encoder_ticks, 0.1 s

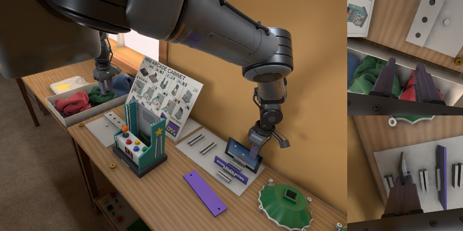R joints 69 24 -126 42 -45 16 31, 559 -354 95, 0 0 -100, -100 1 0, 4. L joints 74 62 -124 104 -44 -18 -134, 334 372 142, 0 0 -100, -99 -17 0, 33. Torso joints 710. Base. Camera -122 -534 728, 58 55 -60, 71 -70 6
2838,2324,616,2525,1540,2231,2403,4,2891,2759,641,3237,1543,1842,529,33,710,0,0,2048

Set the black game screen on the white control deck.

2870,2354,627,2587,1519,2207,2407,0,2891,2758,641,3236,1543,1842,529,33,710,0,0,2048
